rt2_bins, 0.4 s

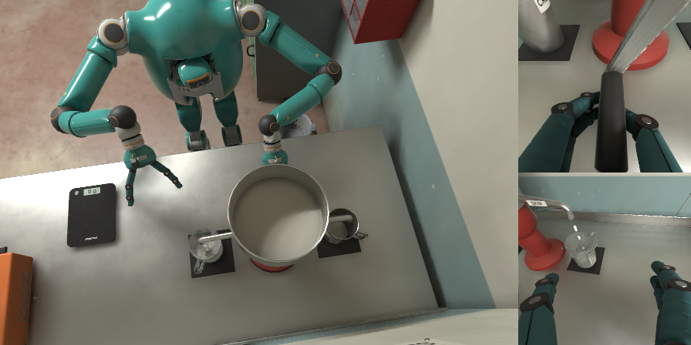R 583 -143 235, 75 16 -64, 20 -98 0, 126, tips 0 -75 146, 12 74 147, -12 75 147. L 560 253 40, 70 7 -71, 1 -100 -8, 0, tips 0 1 142, 12 -5 146, -12 -4 145. Camera 964 133 1252, -36 4 -93, 15 99 -1

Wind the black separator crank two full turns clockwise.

0 128 128 128 128 128 128 0 128 128 128 128 128 128 128 128 128 127 178 194 166 135 130 254 128 129 128 128 128 128 128 127 129
